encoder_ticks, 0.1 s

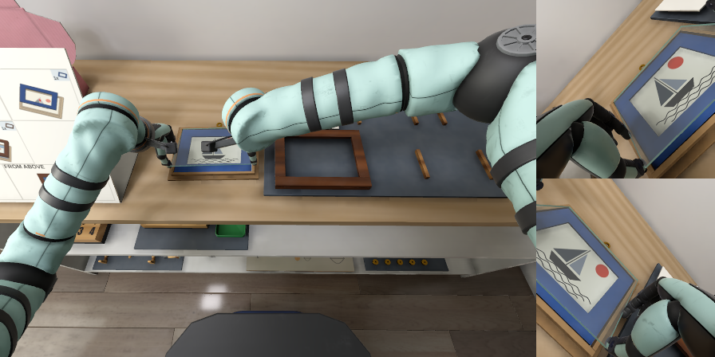R joints 105 29 -95 96 84 -84 123, 524 34 802, -12 -2 -99, 99 1 -12, 16, tips 11 20 104, 12 60 105, 5 36 61. L joints 37 36 -14 117 71 -123 79, 520 222 798, -12 -2 -99, -99 -2 12, 17, tips 11 -19 104, 13 -60 105, 5 -36 61. Torso joints 159. Base. Head 0 46. Camera 195 1 1254, 51 0 -86, 0 -100 0
3242,2379,972,3141,3006,1087,3442,16,11,20,104,12,60,105,5,36,61,2472,2459,1894,3377,2857,650,2949,17,11,-19,104,13,-60,105,5,-36,61,159,0,0,2048,2048,2568

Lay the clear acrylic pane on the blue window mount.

3238,2372,969,3138,2997,1087,3448,16,13,20,104,13,60,105,5,36,61,2465,2457,1892,3378,2841,666,2939,17,13,-18,104,13,-60,105,5,-37,61,159,0,0,2048,2048,2568
